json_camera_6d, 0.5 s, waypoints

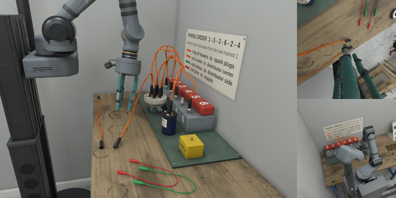R -109 30 859, -15 97 17, 46 22 -86, 43. Base. Camera 515, 3 -93 -37
{"arm": {"position": [-0.109, 0.030, 0.859], "rotation": [0.873, 0.055, 0.485, 0.463, 0.221, -0.858], "gripper": 0.043}, "base": [0.000, 0.000, 0.000]}

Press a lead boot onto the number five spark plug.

{"arm": {"position": [-0.124, 0.109, 0.853], "rotation": [0.796, 0.045, 0.604, 0.587, 0.184, -0.788], "gripper": 0.043}, "base": [0.000, 0.000, 0.000]}
